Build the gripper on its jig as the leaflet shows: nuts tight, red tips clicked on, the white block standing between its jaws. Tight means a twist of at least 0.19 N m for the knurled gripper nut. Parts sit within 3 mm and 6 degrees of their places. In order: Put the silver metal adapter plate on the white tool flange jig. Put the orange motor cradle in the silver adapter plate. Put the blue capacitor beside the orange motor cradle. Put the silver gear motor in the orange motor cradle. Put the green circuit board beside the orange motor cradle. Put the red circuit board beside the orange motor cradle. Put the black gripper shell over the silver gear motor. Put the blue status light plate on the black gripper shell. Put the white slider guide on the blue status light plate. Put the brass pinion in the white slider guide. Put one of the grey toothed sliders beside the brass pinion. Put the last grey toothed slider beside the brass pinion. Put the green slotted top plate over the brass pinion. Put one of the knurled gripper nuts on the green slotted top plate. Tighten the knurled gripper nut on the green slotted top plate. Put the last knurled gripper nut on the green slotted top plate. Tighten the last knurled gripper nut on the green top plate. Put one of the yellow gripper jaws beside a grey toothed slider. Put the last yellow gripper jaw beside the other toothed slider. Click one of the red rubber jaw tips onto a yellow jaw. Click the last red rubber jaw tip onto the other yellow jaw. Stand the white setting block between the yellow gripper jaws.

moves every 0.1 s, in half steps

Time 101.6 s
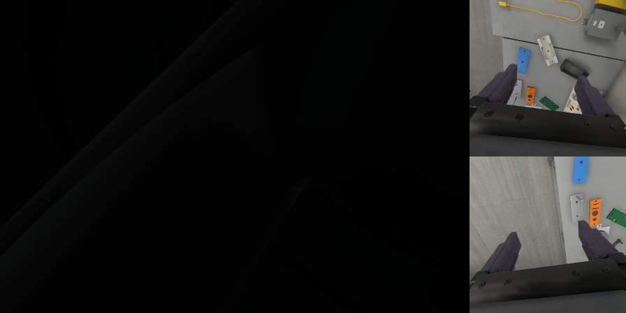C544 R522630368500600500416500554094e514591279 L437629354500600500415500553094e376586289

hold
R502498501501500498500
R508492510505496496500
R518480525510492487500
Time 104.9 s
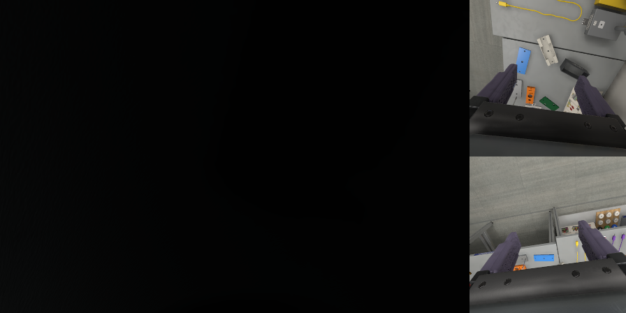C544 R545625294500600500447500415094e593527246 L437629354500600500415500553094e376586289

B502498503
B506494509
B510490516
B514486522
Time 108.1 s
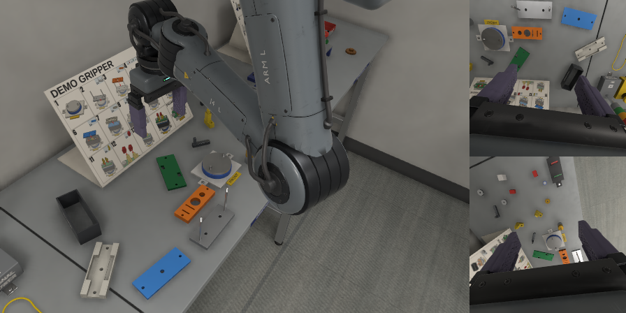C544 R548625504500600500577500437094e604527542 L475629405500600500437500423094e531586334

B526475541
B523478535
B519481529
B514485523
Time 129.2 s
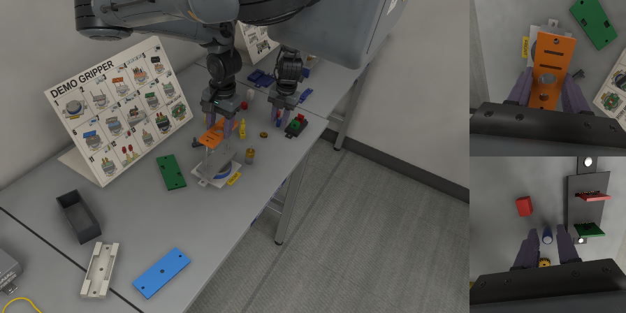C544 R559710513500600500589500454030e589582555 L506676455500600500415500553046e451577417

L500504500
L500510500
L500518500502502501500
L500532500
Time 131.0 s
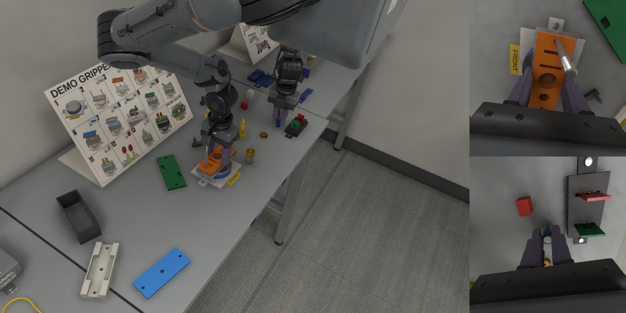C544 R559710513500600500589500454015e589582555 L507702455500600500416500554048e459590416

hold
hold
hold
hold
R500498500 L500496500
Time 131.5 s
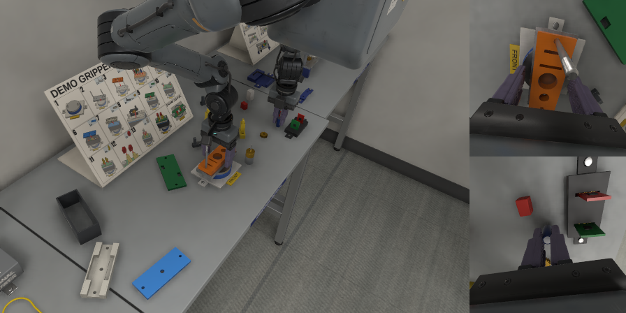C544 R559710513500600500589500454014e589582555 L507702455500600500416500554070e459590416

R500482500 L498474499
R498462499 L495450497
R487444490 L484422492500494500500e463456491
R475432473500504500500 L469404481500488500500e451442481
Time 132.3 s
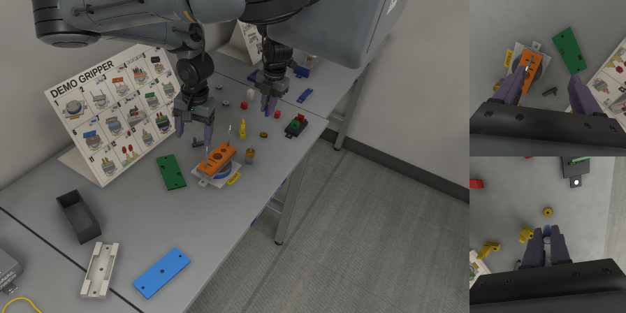C544 R543686496500600500583500444014e579580556 L487674443499600500404499528070e441572400

R423442415500520500500e385532466 L397488431500456500500
R425442416501520498500e373528454 L396500433500456500500
R422440417501520498500e348496449 L396508433500456500500
R422444417500520500500e330458440 L396510433500456500500
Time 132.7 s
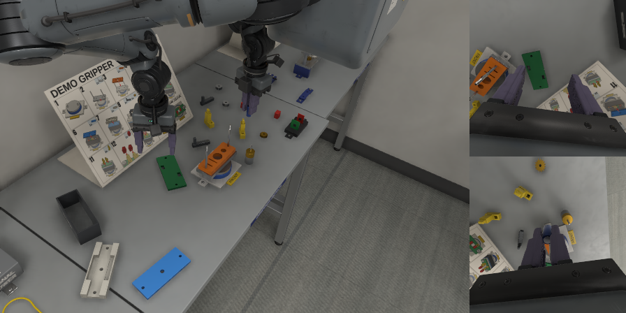C544 R526673478500600500573500432014e551583547 L464674428500600500400500494070e435566375

R425456420500518500500e346446430 L393512434500456500500
R431478425501516498500e387470428 L395512435500456500500
R450516441499512497500e440508437 L397514434500458500500
R466554460e479534454 L400516433500458500500
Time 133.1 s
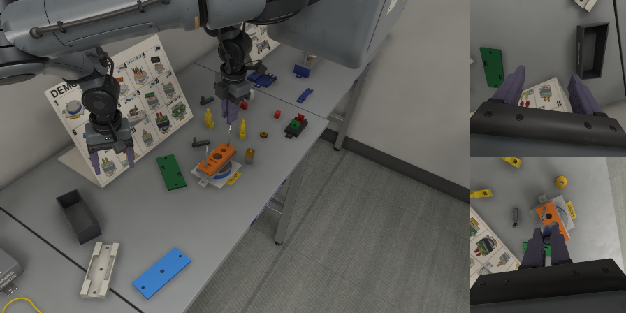C544 R512672463501600500566499425014e526578532 L440677414500600500407500462070e436562357

R484586481499502502500e505546470 L402528437500458500500
R494602494e516550477 L408542440500462500500
R500588500 L425564451500472500500
R501560503 L446578466499482502500
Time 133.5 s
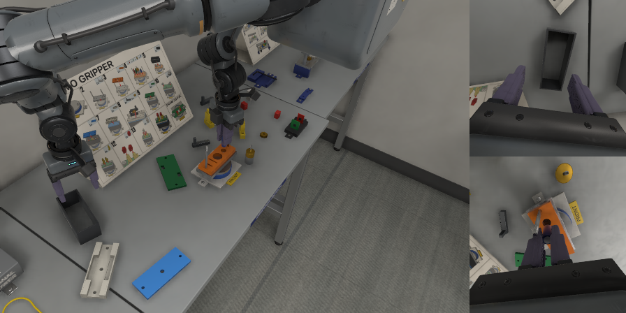C544 R511691461500600500565500424014e528588526 L421688401500600499420500440070e438565352

R502530504 L470572484501490503500
L490554494
L498528496
L500508500
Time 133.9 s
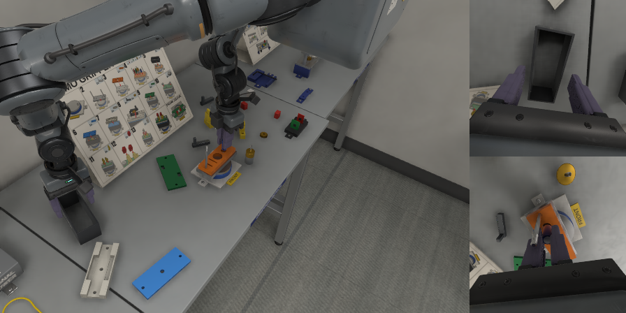C544 R511693462500600500565500424014e529589526 L419698400499600500422499438070e439572355

L499500502
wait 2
R500502500
R499504502501500498500
R500506500
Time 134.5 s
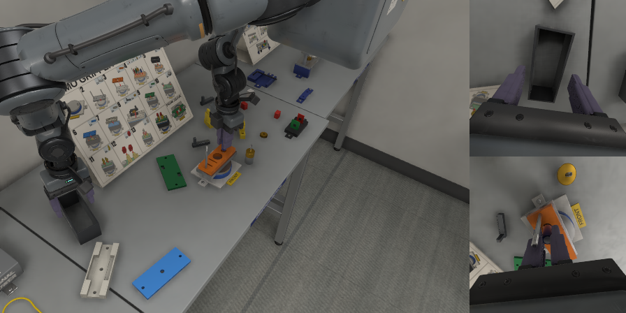C544 R511694462500600500565500424014e529590525 L419698400499600500422499438070e439572356

R500508500
R501510498
R500512500
R500512500
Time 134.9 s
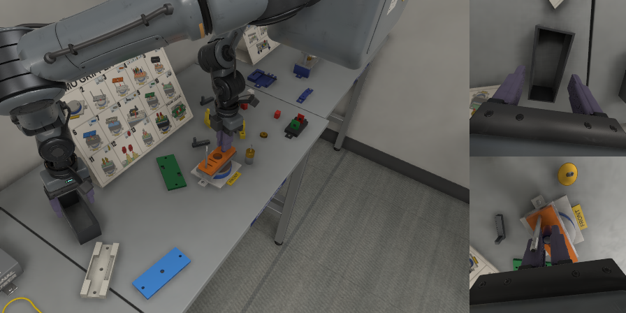C544 R511696462501600500565500424014e529591525 L419698400499600500422499438070e439572356

R500510500
R500510500
R500510500
hold
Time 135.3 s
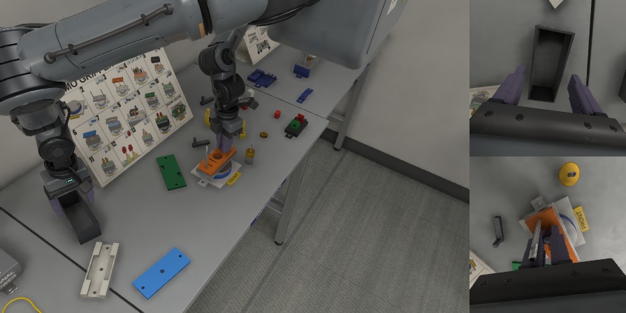C544 R511698462501600500565500424014e529592524 L419698400499600500422499438070e439572356

hold
hold
R500500500500500500527
hold
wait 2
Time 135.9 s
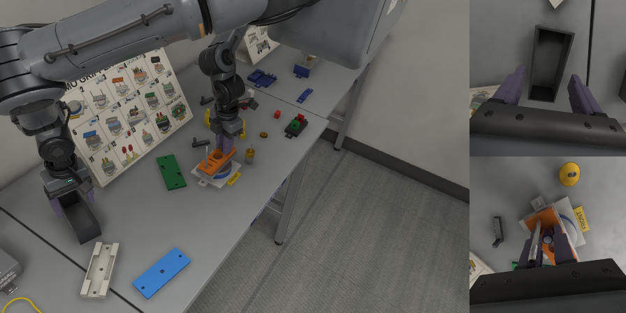C544 R511699462501600500565500424029e529592524 L419698400499600500422499438070e439572356

hold
hold
hold
hold
R500486500
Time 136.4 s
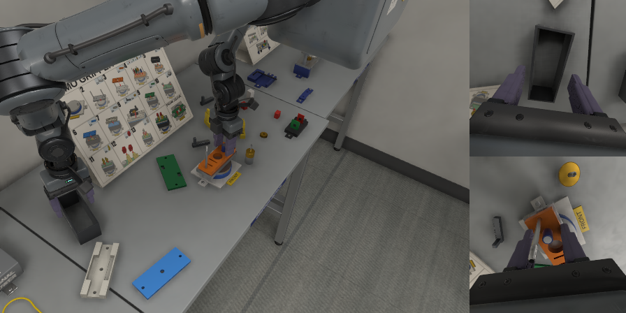C544 R511698462501600500565500424041e529592524 L419698400499600500422499438070e439572356

R500462500
R502432501500492500500e487464518
R508404503500476500500e476446523
R518400504500464500500e478444524
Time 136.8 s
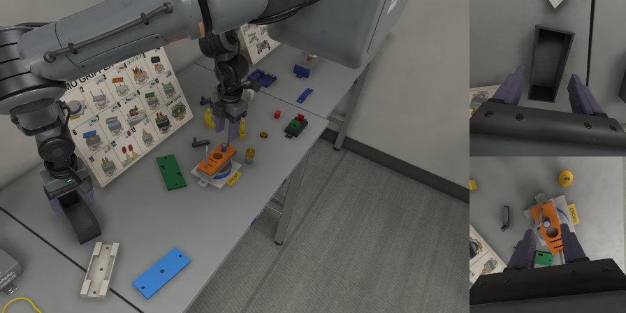C544 R512681462500600500574500433041e527584528 L419698400499600500422499438070e439572356

R532416508500458500500e486452522
R549454509501456498500
R563502513501456498500
R570546513500454500500
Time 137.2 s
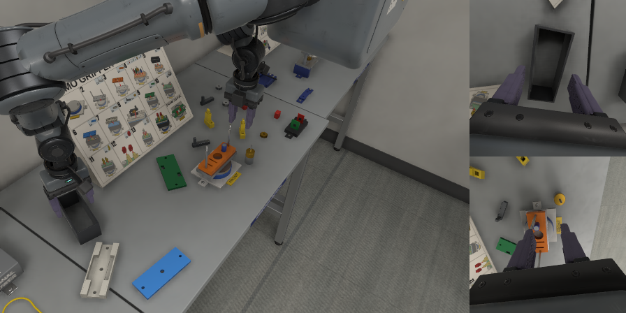C544 R523675464500600500592500461041e527578532 L419698400499600500422499438070e439572356

R565578512500452500500
R546584510500462500500e525534497
R523568505500480500500
R506542501
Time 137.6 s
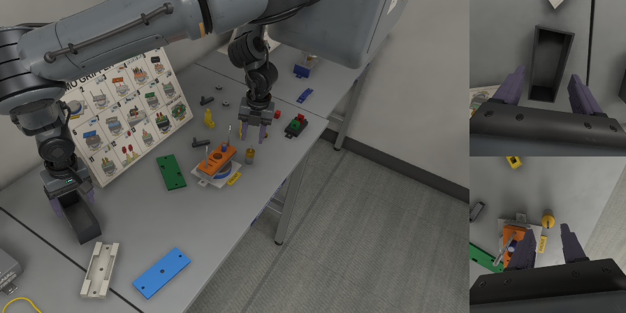C544 R532691466500600501598500483041e532585533 L419698400499600500422499438070e439572356

R502518501500498500500
hold
hold
R498518499e516516501
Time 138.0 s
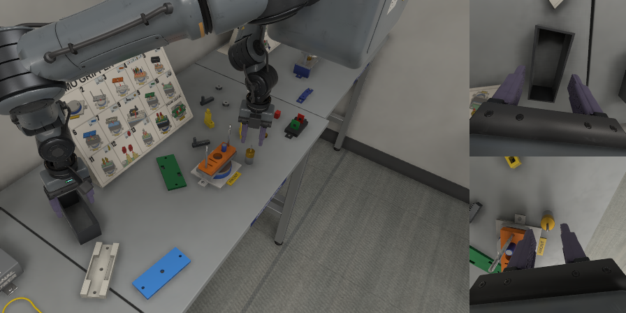C544 R532693466500600501599500483041e533587532 L419698400499600500422499438070e439572356

R500538500e531532500
R502552501e528534494
R500556500e525532490
R498546499e526528492
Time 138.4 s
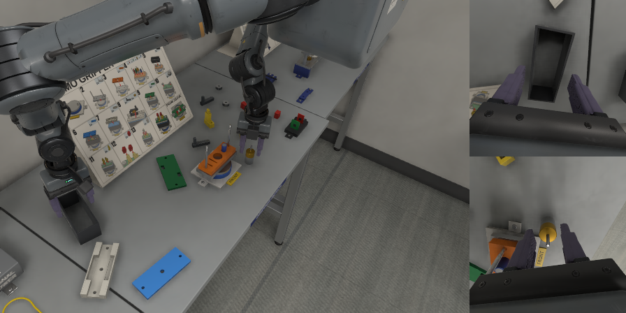C544 R532704466500600501599500483041e539594531 L419698400499600500422499438070e439572356

R500530500e521520497
R501514503e512510500
hold
hold
hold
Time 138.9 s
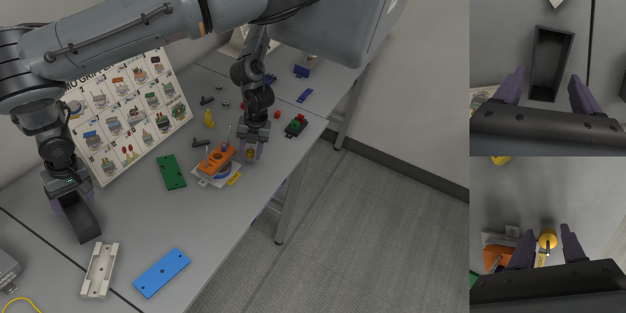C544 R532707466500600501599500483041e542597530 L419698400499600500422499438070e439572356

R500500500500500500477
hold
hold
hold
hold
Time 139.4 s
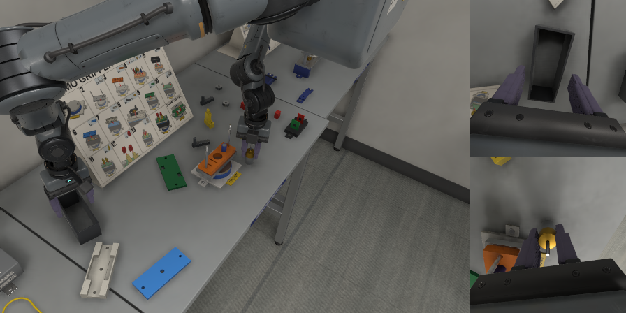C544 R532707466500600501599500483027e542596530 L419698400499600500422499438070e439572356

hold
R500496500
R501484498
R498468499
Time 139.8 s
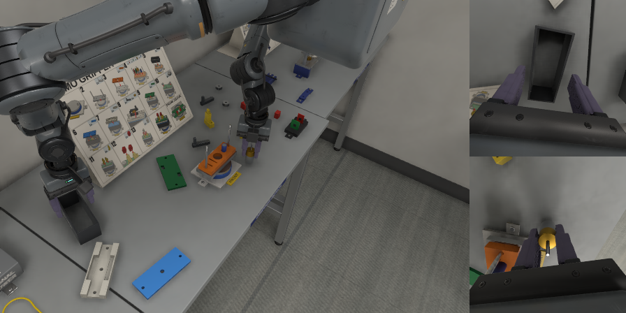C544 R532705466500600501599500483027e542596531 L419698400499600500422499438070e439572356

R497444501500502500500
R494418499500506500500e488472519
R487402494500514500500e478468512
R477396491501520498500e469468504
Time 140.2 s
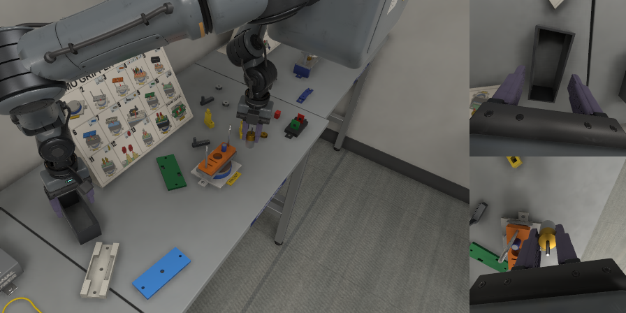C544 R530686465500600500597500476027e539590535 L419698400499600500422499438070e439572356

R465402485501524498500e445458490
R450414478500524500500e417434475
R437442473501522498500e403420459
R429474470501520498500e422438454
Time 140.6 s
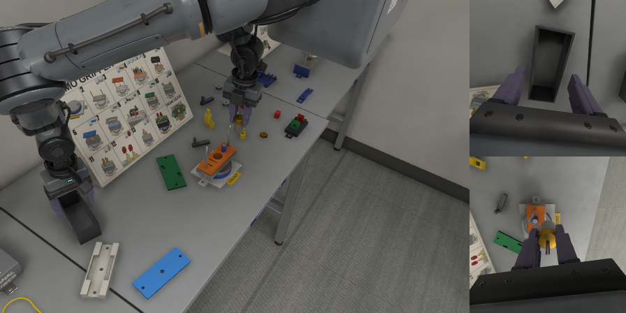C544 R518671460500600501591500460027e524577530 L419698400499600500422499438070e439572356

R434512471500520500500e460484459
R448544475500520500500e486520466
R464570482499516502500e509548475
R477582491499510502500e520556479
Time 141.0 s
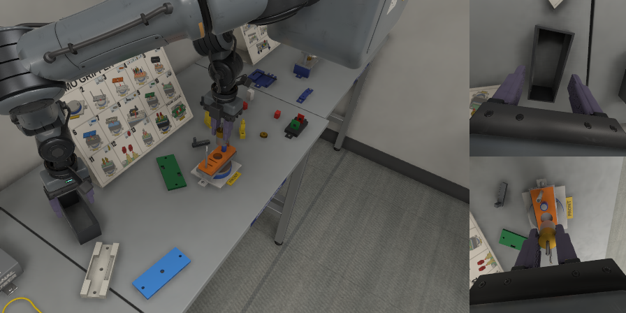C544 R507682456500600500585500448027e519580522 L419698400499600500422499438070e439572356

R492572497500506500500
R498548499
R498524499
hold
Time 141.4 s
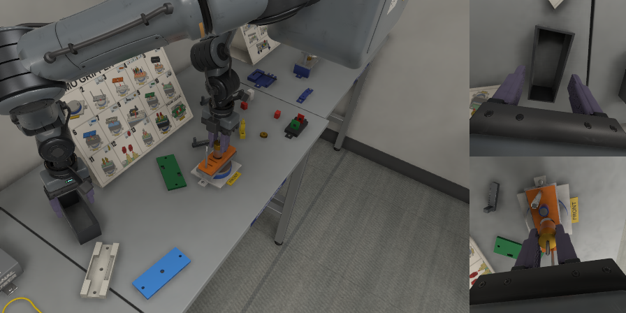C544 R507691455501600500584500446027e522587519 L419698400499600500422499438070e439572356

hold
hold
R499500502
R499502502499500502500
R502506501
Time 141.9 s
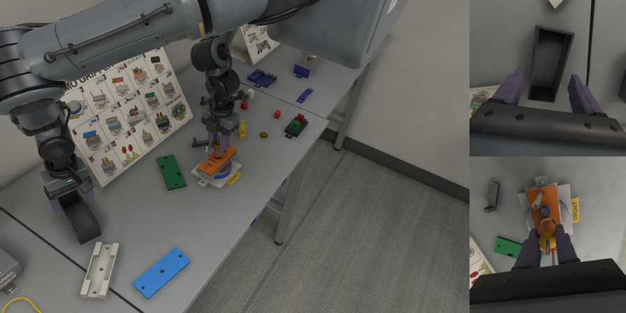C544 R507691455500600500584500446027e522587519 L419698400499600500422499438070e439572356

R502508501
R500510500
R500510500
R500510500
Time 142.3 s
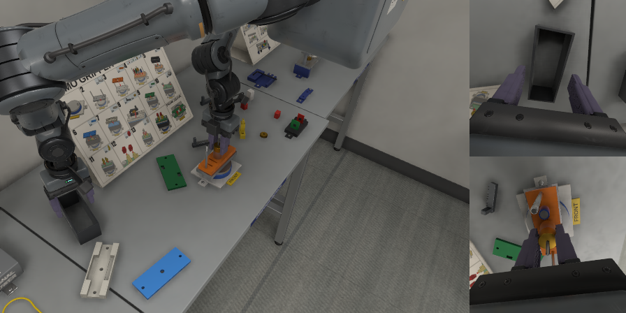C544 R507694456500600500584500446027e522588519 L419698400499600500422499438070e439572356

R500510500
R501510498
R501510498
R500506500
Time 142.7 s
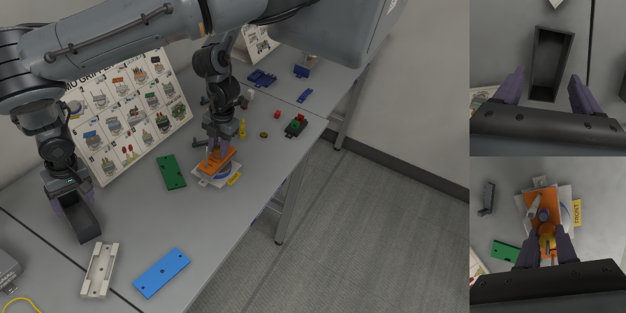C544 R507696455500600500584500446027e523589518 L419698400499600500422499438070e439572356

hold
hold
R498500499500500500517
hold
R500500500
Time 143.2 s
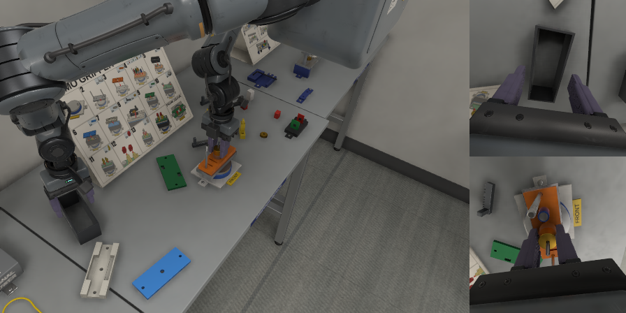C544 R507696455500600500584500446035e523589518 L419698400499600500422499438070e439572356

hold
hold
hold
R500488500
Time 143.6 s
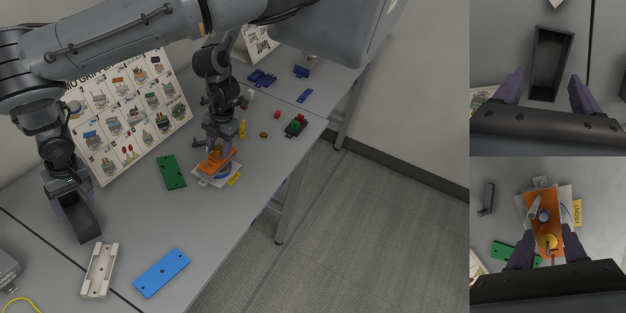C544 R507696455500600500584500446044e523589518 L419698400499600500422499438070e439572356

R502464501
R508434510e491466525
R523410519e494452541
R543412536e510454556
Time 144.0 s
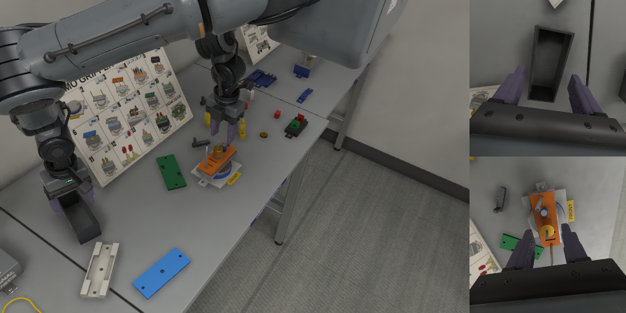C544 R510680458499600500584501446044e522582524 L419698400499600500422499438070e439572356

R569432556e532462569
R586462570e555474579
R596492576e575486580
R600516578e595494578
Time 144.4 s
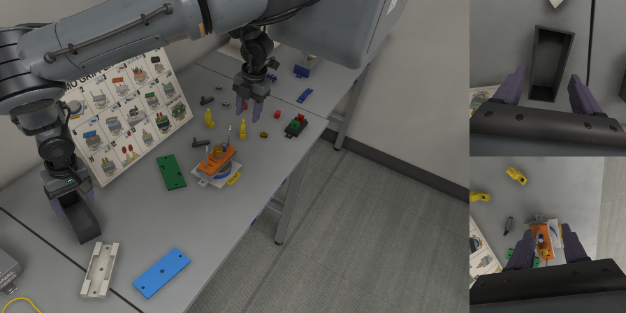C544 R529674473499600500584500446044e533576540 L419698400499600500422499438070e439572356

R598530577e609494575
R595536575e640502570
R593538574e680510559
R596540573e696500544
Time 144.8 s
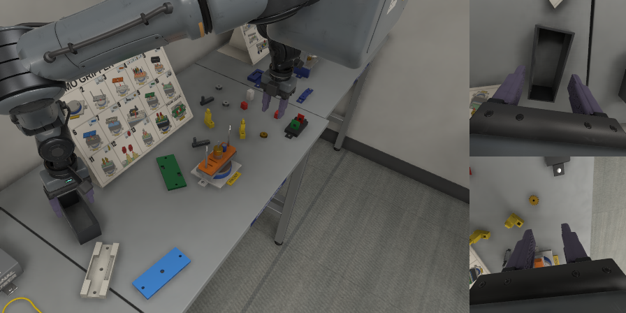C544 R550682490500600500584500446044e565577555 L419698400499600500422499438070e439572356

R596542576e677478525
R589544574e654468510
R580550568e617472497
R562554552e574488491
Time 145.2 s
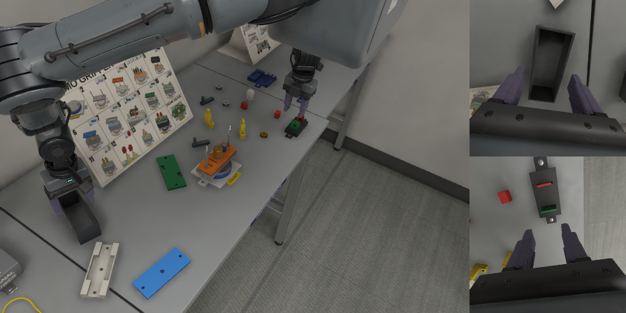C544 R570692505501600500584500446044e598572558 L419698400499600500422499438070e439572356

R534552528e532510489
R511538509
R502516501
hold
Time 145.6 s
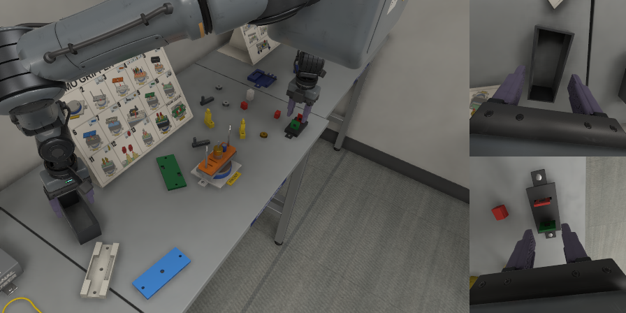C544 R572699508500600500584500446044e601574556 L419698400499600500422499438070e439572356

R500500500500502500500
hold
hold
R498518499
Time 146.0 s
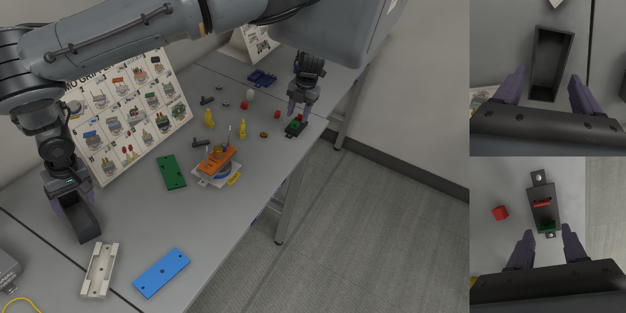C544 R572699508500600500584500446044e601574556 L419698400499600500422499438070e439572356

R498536499500498500500
R498538499
R500526500
R502514501
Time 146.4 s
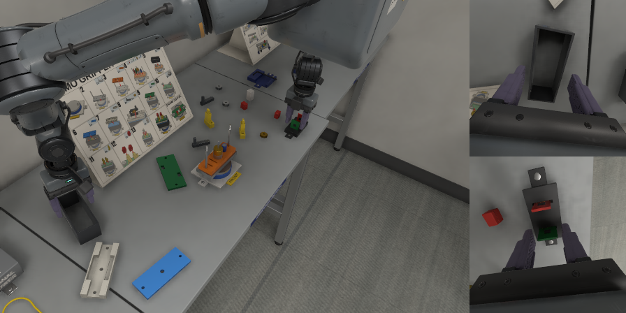C544 R572706507500600500584500446044e598579555 L419698400499600500422499438070e439572356

hold
R500500500
hold
R499500502500500500476
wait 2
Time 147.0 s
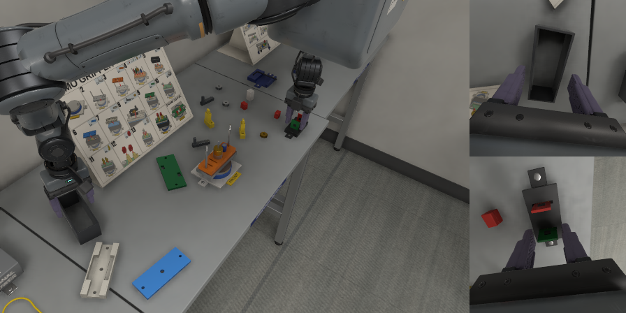C544 R572707508500600500584500446037e598579554 L419698400499600500422499438070e439572356

hold
hold
hold
R500498500
R500490500
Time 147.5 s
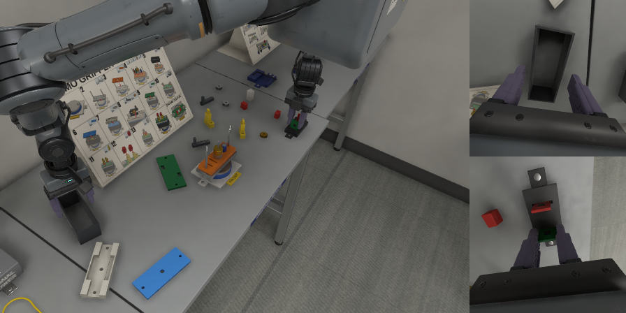C544 R572706508500600500584500446029e598579554 L419698400499600500422499438070e439572356

R500482500
R499468497
R493452493
R471436478
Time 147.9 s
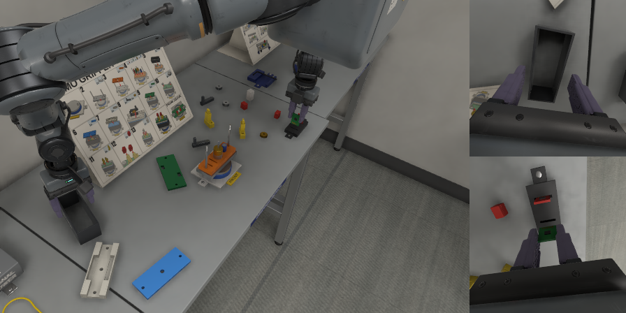C544 R571697506500600500584500446029e601575556 L419698400499600500422499438070e439572356

R449430457e471494508
R429438440e434518504
R417450430
R413456425
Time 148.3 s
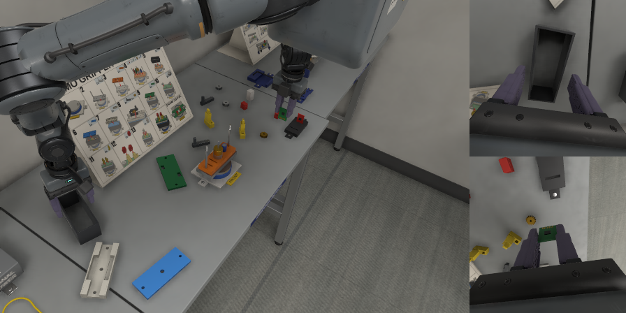C544 R555684493499600500584500446029e589578556 L419698400499600500422499438070e439572356

R411456424
R410456425e353546456
R408458424e336524446
R408458424e320486438
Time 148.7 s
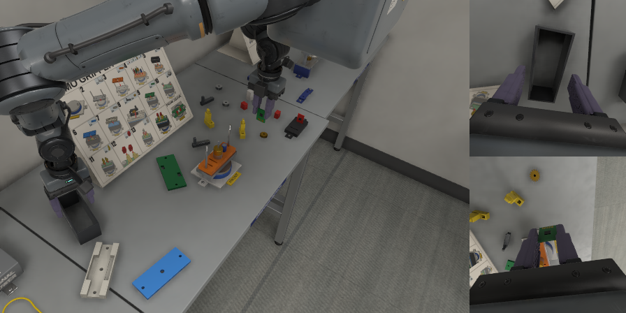C544 R535675477499600500584500446029e559587548 L419698400499600500422499438070e439572356

R409462423e317452431
R409472423e332434417
R411486424e367442411
R414512426e415480417
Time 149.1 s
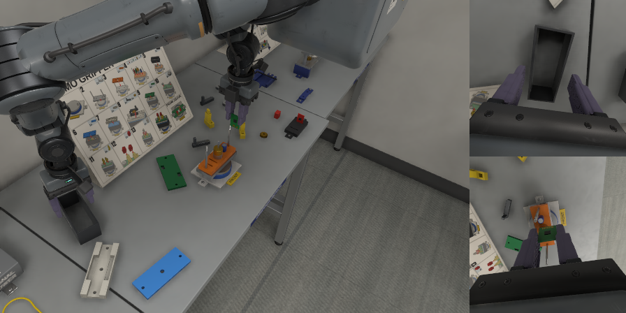C544 R515670460500600500584500446029e523575530 L419698400499600500422499438070e439572356

R422540433e453516424
R442570450e484542438
R463588468e507558455
R483578485
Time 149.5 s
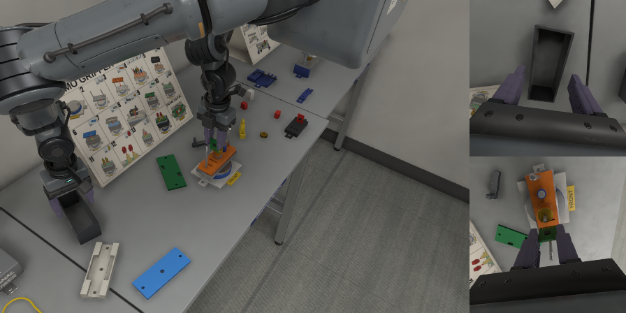C544 R504686450501600500584500446029e517583516 L419698400499600500422499438070e439572356

R496556495
R499530502
hold
hold
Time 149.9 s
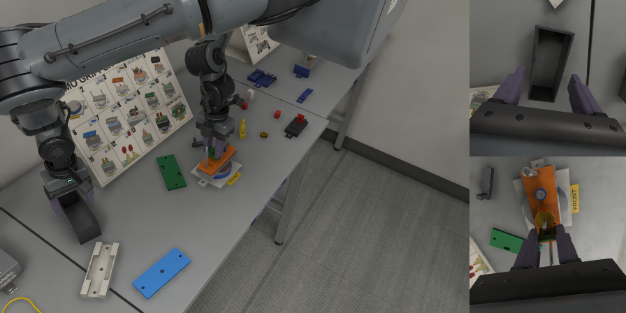C544 R503691450500600500584500446029e519587514 L419698400499600500422499438070e439572356

hold
R500500500
R500502500
R502504501
R502506501
R500510500
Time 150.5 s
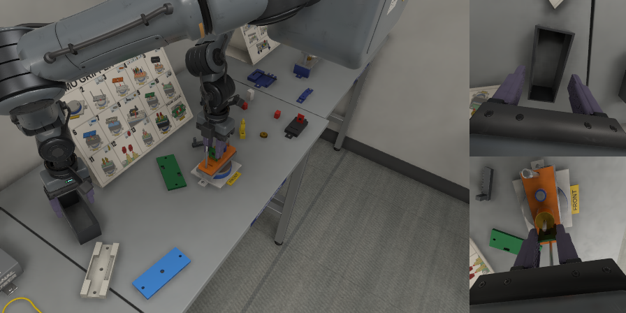C544 R503692450500600500584500446029e519587514 L419698400499600500422499438070e439572356

R500512500
R501510498
R500510500
R500510500
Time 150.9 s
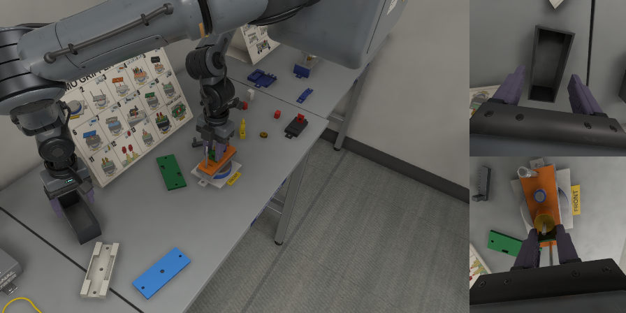C544 R503695450500600500584500446029e519588513 L419698400499600500422499438070e439572356

R502510501
R500510500
hold
R500502500
